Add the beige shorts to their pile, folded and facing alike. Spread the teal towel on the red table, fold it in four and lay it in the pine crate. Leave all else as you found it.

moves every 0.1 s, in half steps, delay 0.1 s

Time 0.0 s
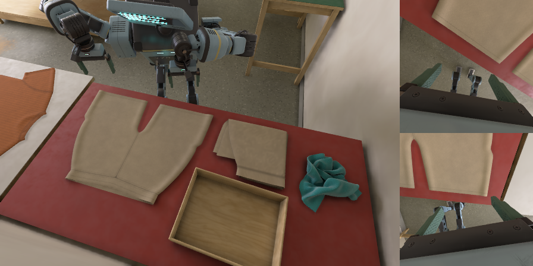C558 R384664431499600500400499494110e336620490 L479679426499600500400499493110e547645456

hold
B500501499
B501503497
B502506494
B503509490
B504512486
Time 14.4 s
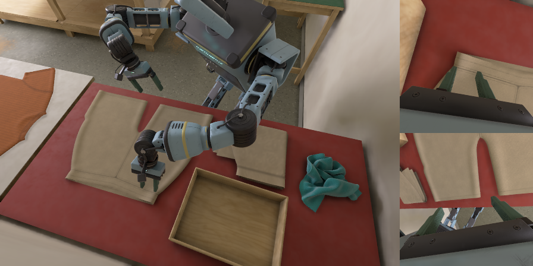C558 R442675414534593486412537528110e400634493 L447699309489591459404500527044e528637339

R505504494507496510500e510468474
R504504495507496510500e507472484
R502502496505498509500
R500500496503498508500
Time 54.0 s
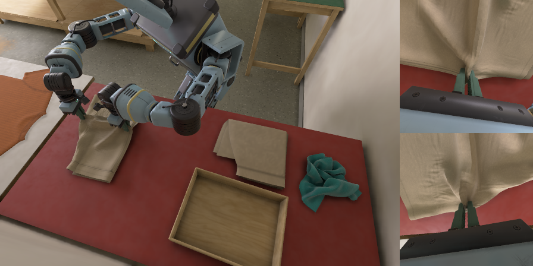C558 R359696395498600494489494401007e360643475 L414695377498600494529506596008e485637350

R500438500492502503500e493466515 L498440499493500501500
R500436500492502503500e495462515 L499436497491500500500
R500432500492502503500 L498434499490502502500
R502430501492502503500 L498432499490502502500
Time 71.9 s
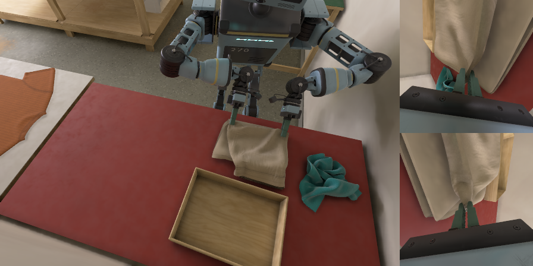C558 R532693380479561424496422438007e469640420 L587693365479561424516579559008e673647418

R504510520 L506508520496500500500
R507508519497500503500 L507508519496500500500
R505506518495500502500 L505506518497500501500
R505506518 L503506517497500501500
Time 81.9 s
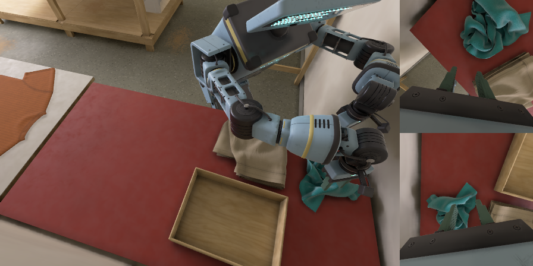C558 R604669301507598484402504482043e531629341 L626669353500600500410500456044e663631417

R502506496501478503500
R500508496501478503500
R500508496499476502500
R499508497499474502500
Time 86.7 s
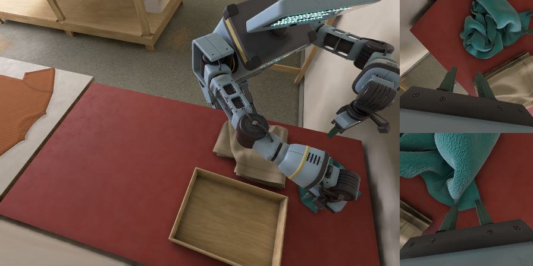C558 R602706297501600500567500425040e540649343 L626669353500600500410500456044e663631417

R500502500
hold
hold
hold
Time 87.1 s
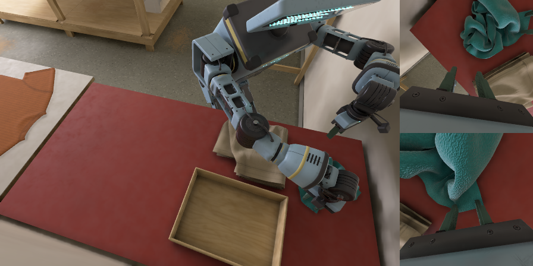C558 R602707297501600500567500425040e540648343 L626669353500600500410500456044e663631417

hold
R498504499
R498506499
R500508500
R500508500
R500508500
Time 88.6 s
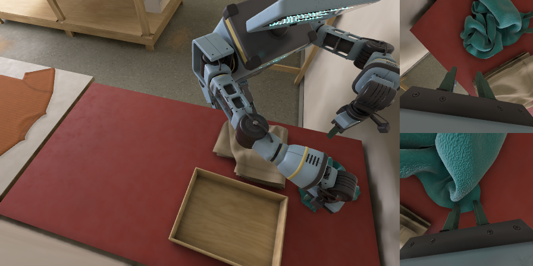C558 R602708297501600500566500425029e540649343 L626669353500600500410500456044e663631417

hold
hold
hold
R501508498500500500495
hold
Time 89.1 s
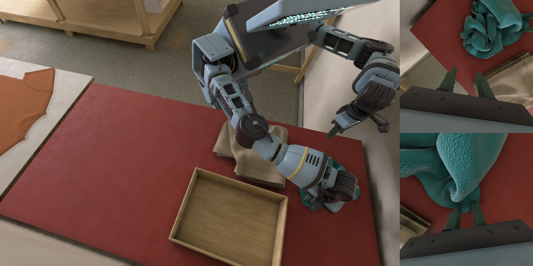C558 R602708297501600500567500425020e540649343 L626669353500600500410500456044e663631417

hold
R500506500
R500508500500500500495
hold
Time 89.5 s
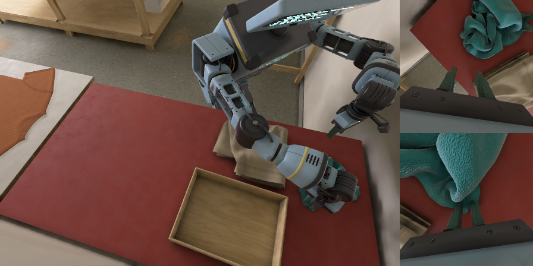C558 R602708297501600500567500425016e540649343 L626669353500600500410500456044e663631417

hold
hold
R500508500500500500495
hold
R501508498500500500494
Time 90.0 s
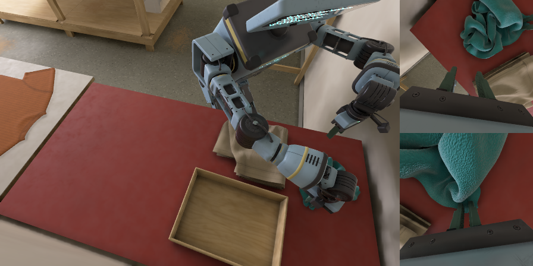C558 R602708297501600500567500425012e540649343 L626669353500600500410500456044e663631417

R501508498502500501494
hold
R500508500
hold
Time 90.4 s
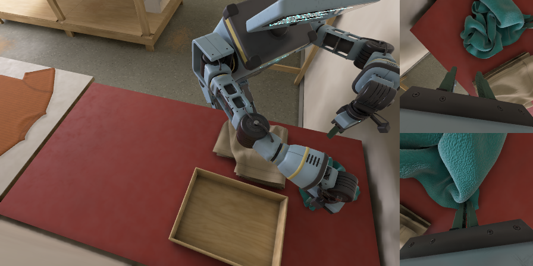C558 R602708297501600501566500425005e540649343 L626669353500600500410500456044e663631417

hold
hold
hold
hold
hold
hold
hold
hold
hold
hold
R500510500
hold
R500508500
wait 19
R500510500
hold
R500508500
hold
hold
hold
hold
hold
hold
hold
hold
hold
hold
hold
R500510500
hold
R500508500
hold
hold
R500496500498504499500
R500482500496508498500
R500470500497510497500
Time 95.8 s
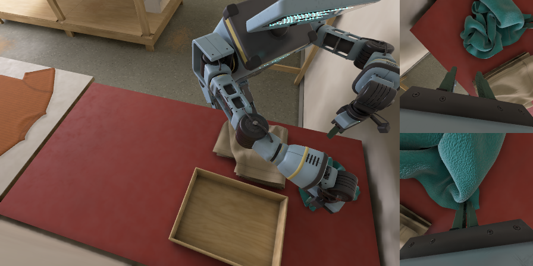C558 R602707297501600499564499423005e539648342 L626669353500600500410500456044e663631417

R502460501497510497500
R502454501497510497500
R502450501497512497500
R500446500495514496500
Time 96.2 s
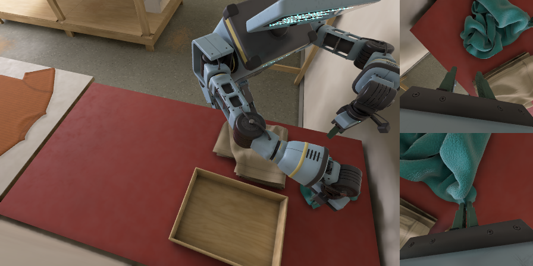C558 R602697297504600497558495418004e536644341 L626669353500600500410500456044e663631417

R499444502495514496500
R499442502496516494500
R502440501496516494500e487466499
R502436501496516494500
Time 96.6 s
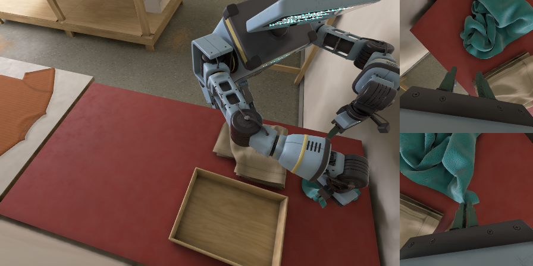C558 R602685297507599493548490413004e532638341 L626669353500600500410500456044e663631417

R501436503496518494500
R499436502495522491500
R499434502494526489500
R501434503495526487500
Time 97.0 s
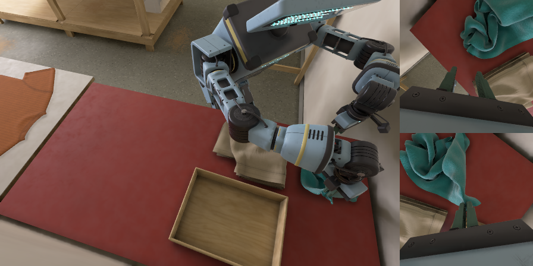C558 R602670298512598487532484407004e529632340 L626669353500600500410500456044e663631417

R501434503493528486500
R499436502493528486500e479468502
R500438504495528487500e480470504
R500440504495526487500e485472504
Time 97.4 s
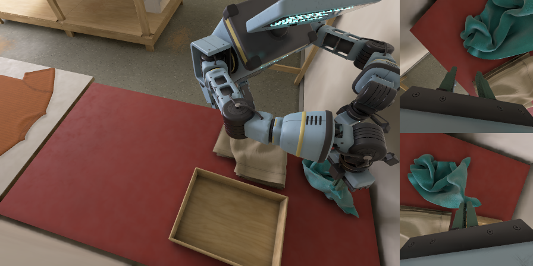C558 R602657298519596480510478403004e525626341 L626669353500600500410500456044e663631417

R500442504495524487500
R500448504495524487500
R499450502495522487500
R499454502496520489500
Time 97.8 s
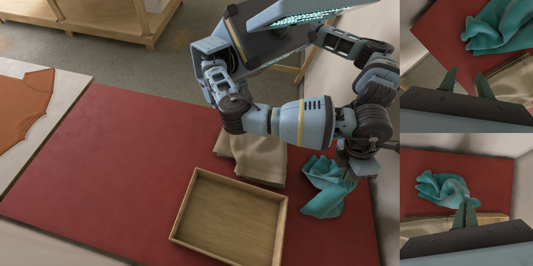C558 R602645299524593472491474404004e522621342 L626669353500600500410500456044e663631417

R499458502497518492500
R500464504497516492500
R501470503497514492500
R499482502
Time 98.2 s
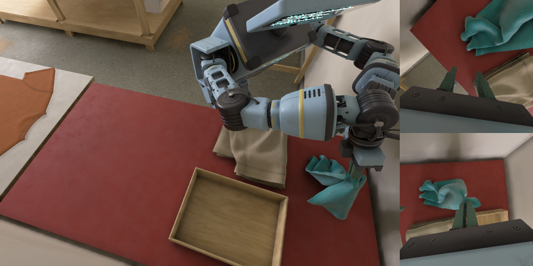C558 R602637300526591467477473407004e522618342 L626669353500600500410500456044e663631417

R500494500
hold
hold
hold
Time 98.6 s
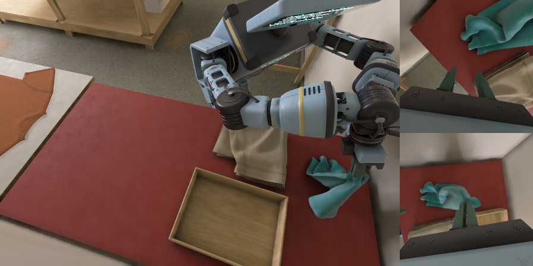C558 R602636300526591467477473407004e522617343 L626669353500600500410500456044e663631417

hold
hold
hold
hold
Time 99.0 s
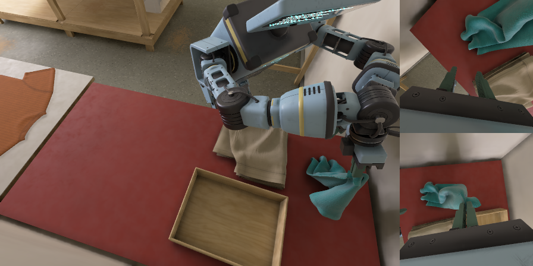C558 R602636300526591467477473407004e522617343 L626669353500600500410500456044e663631417

hold
hold
hold
hold
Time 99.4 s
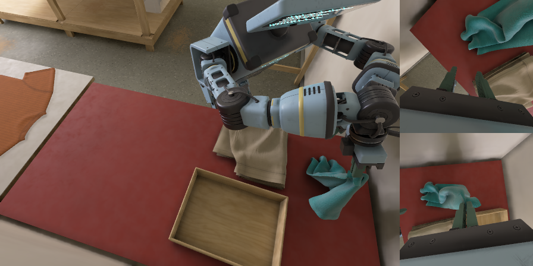C558 R602636300526591467477473407004e522617343 L626669353500600500410500456044e663631417

hold
hold
hold
hold
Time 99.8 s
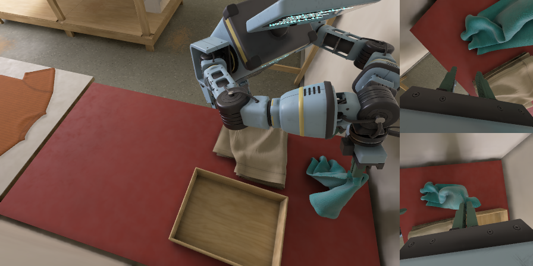C558 R602636300526591467477473407004e522617343 L626669353500600500410500456044e663631417

hold
hold
hold
hold
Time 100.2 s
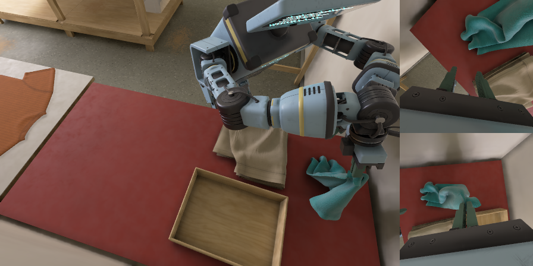C558 R602636300526591467477473407004e522617343 L626669353500600500410500456044e663631417

hold
hold
hold
hold
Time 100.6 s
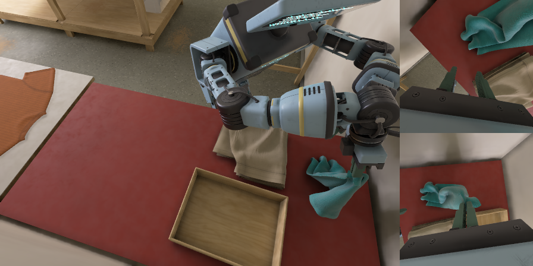C558 R602636300526591467477473407004e522617343 L626669353500600500410500456044e663631417

hold
hold
hold
hold
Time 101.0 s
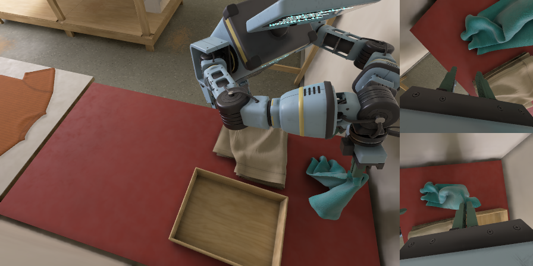C558 R602636300526591467477473407004e522617343 L626669353500600500410500456044e663631417

hold
hold
hold
hold
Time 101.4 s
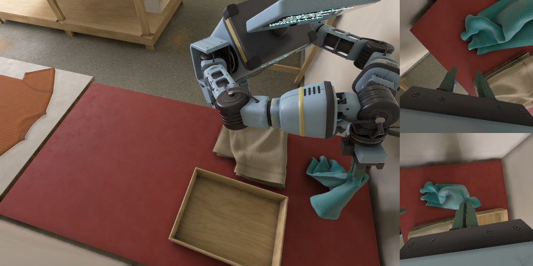C558 R602636300526591467477473407004e522617343 L626669353500600500410500456044e663631417

hold
hold
L494512493500498500500
L491524487500494500497
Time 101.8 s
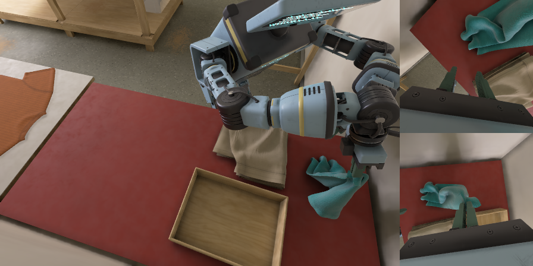C558 R602636300526591467477473407004e522617343 L625670352500600500410500456044e662632417

L487536481500492500500
L486540478500490500497
L484546477500488500500
L486548478500488500500
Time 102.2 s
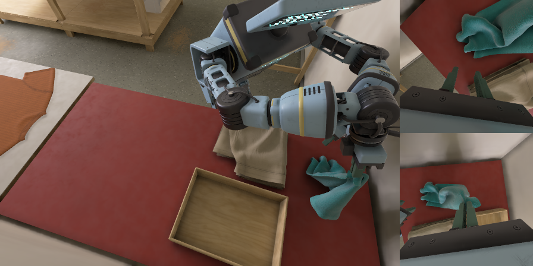C558 R602636300526591467477473407004e522617343 L622678348500600500414500449038e658636414

L487552476500488500500
L488550479498488499495
L490550482498488499500
L494548484500490500500
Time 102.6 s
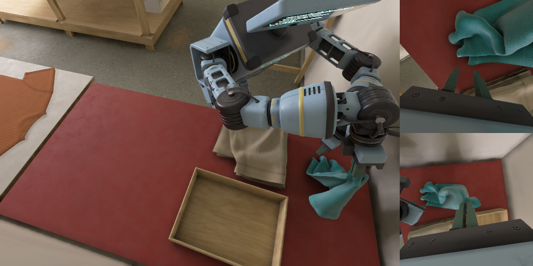C558 R602636300526591467477473407004e522617343 L620689343500600500419500442033e654642411

L495546487500492500500e487518494
L496540489
L497534492500496500500
L498528495
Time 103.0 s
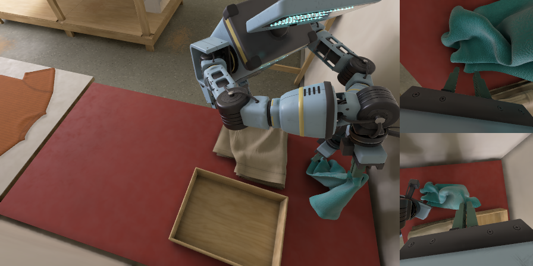C558 R602636300526591467477473407004e522618343 L619698341500600501421501438033e651646410

L499516497
hold
hold
hold
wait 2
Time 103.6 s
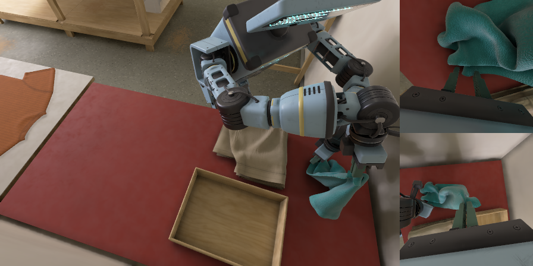C558 R602636300526591467477473407004e522618343 L619700340500600500422500438033e651647410

L502498501
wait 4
L500502500
L501512498
L502524496499498502500
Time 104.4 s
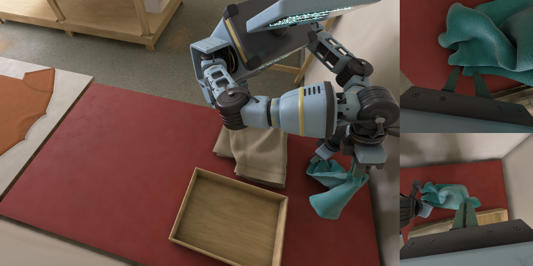C558 R602636300526591467477473407004e522618343 L619701340500600500422500438033e651648410

L502530496
L502526496
L500516500498500499500
L500506500
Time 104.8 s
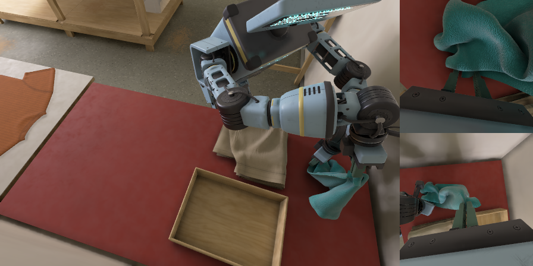C558 R602636300526591467477473407004e522618343 L620706340499600500422500437033e651651410

hold
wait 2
L500502500
L500504500
L500504500
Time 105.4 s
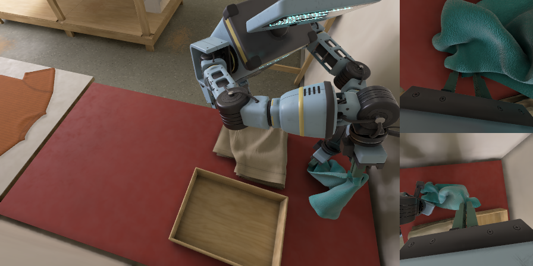C558 R602636300526591467477473407004e522618343 L620707340500600499422499437033e651651410

L500504500
hold
L500504500
L500506500
L500506500500500500494
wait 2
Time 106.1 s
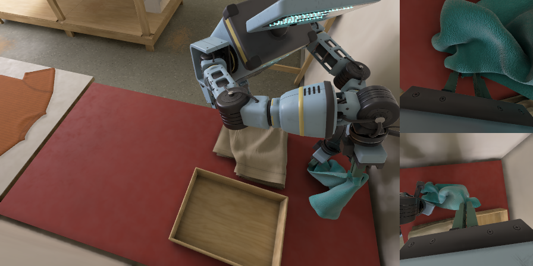C558 R602636300526591467477473407004e522618343 L620707340500600499422499437027e651651410

hold
L502506501502500501496
hold
L502506501501500498495
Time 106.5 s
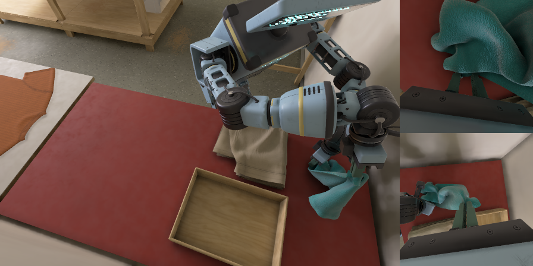C558 R602636300526591467477473407004e522618343 L620707339499600499422499437024e651651410

L502506501501500498500
L502506501501500498496
hold
L501504503502500501494
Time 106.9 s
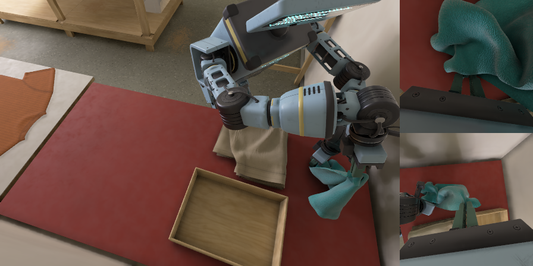C558 R602636300526591467477473407004e522618343 L620707339500600499422499437016e651651410

L501506503
L502506501500500500494
L500506500501500498494
hold
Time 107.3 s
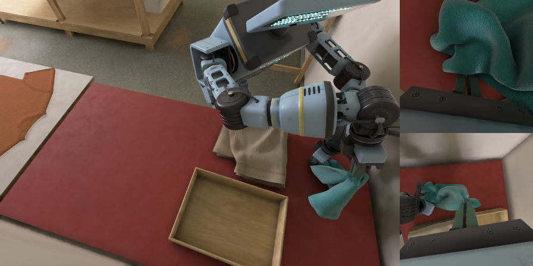C558 R602636300526591467477473407004e522618343 L620707340500600499422499437006e651651410

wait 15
L502508501
hold
L502506501
hold
hold
hold
hold
hold
hold
hold
hold
hold
hold
hold
L502508501
hold
L502506501
hold
hold
hold
hold
hold
hold
L502508501
hold
L502506501
hold
hold
hold
hold
hold
hold
L502508501
hold
L502506501
hold
hold
hold
R500496500500504500500 L502494501500500500500
R500492500501506498500 L504478502498500499500
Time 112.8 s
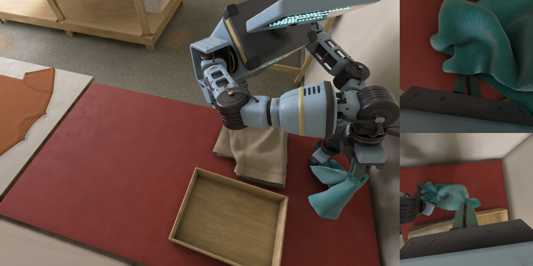C558 R602636300526591467476473407004e522617343 L620707340500600499422499438007e651651410

R500488500499506497500 L504464502497500497500
R498488499499506497500 L503458503497502497500
R498486499502506496500 L501454503495502498500
R498484499502506496500e500486504 L505450502495500496500
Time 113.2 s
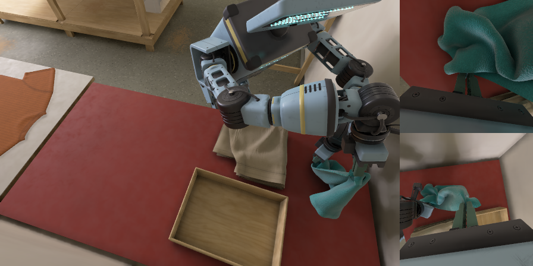C558 R602634300526590465472473408004e522616343 L620700340502600497421500438006e653647411

R498484499500508496500 L506446505495500496500
R496482500500508496500 L506442505495502496500
R494482499500508496500 L506438505495502496500e511462509
R494480499500510496500 L508436506495502496500e509456509
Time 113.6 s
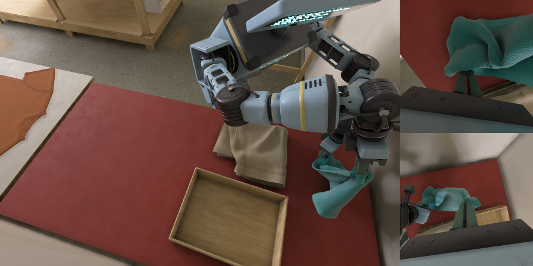C558 R601630300527590465466475409004e521614344 L622687341505600493421500439006e655640412

R493480501502510496500 L510436507494502495500
R493478501502510496500 L509434509494502495500
R493478501500510496500 L511432509494502495500
R492478503500510496500 L511430509494502495500
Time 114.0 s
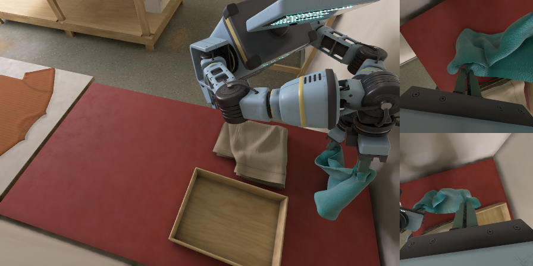C558 R600626300527589463459476412004e521612345 L623673343509599488420500440006e658632414

R492478503500512496500 L511430509494502495500
R490476502501512494500 L513428510492504494500
R488474503501514492500 L515428511490504493500
R482472505502518490500 L516428514488504492500e512456521
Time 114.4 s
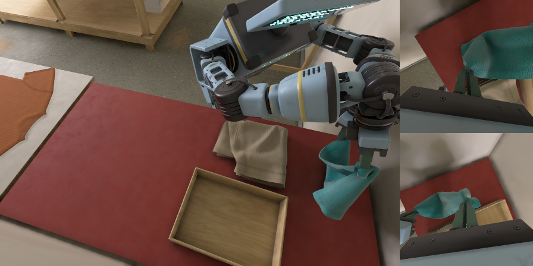C558 R598621300528588461450478416004e519610345 L626658345512598482418500442006e660624417

R479472508502518490500 L518430515488504492500e513456524
R474470510500518489500 L521430516489504491500
R471470511500518489500 L520430518488504492500
R467474509502518490500 L520432518488504492500
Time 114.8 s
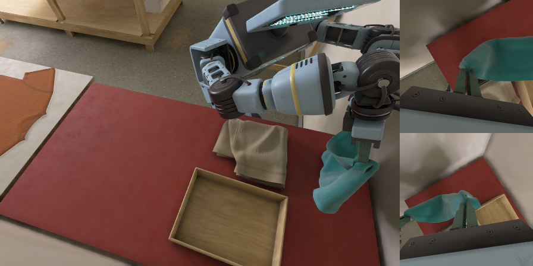C558 R593614302529586458438483423004e514608346 L630642349518595473417500445006e663615422

R466476511502516490500 L520434518488504492500
R464476512502516490500 L522438519488502492500
R464480512502516490500 L520440518488504492500
R464484512501516492500e464494506 L521442516490504493500e509468528
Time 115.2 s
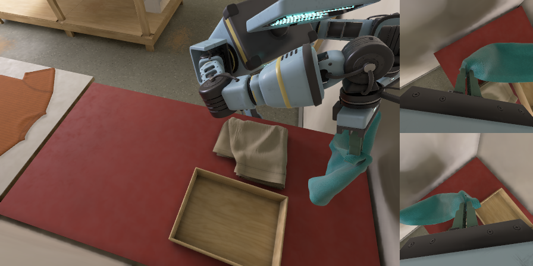C558 R585609304530585456428490432004e508607346 L634628353522591464415499447006e666610428

R463488514501514492500 L518446513490502493500
R460488515500514491500 L518448513490500493500
R458490514499514493500 L518454513490500493500
R458492516501512494500 L517458512492500494500
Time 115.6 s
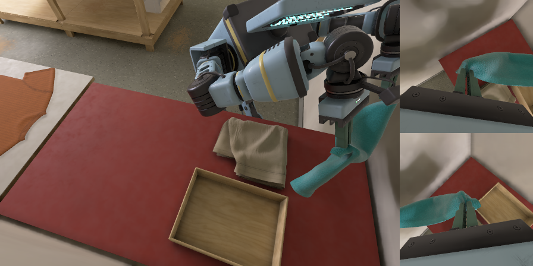C558 R577606307530583452420495440004e499607347 L639617356526586457415500448006e667604433

R459494517501510494500 L517460510492500494500
R460496515501510494500 L516464509491500496500
R464498512500510496500 L514470508493500497500
R470498513500508496500 L512474508495500498500
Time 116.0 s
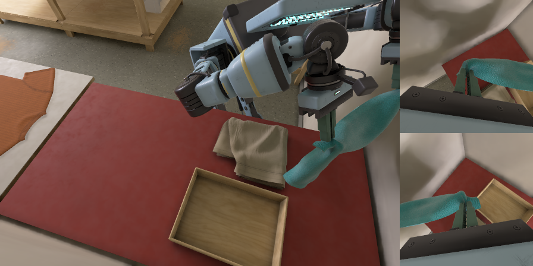C558 R568605311530581450416499446004e491609347 L642609358529582451415500448006e668601436

R481498507 L507484503
hold
hold
hold
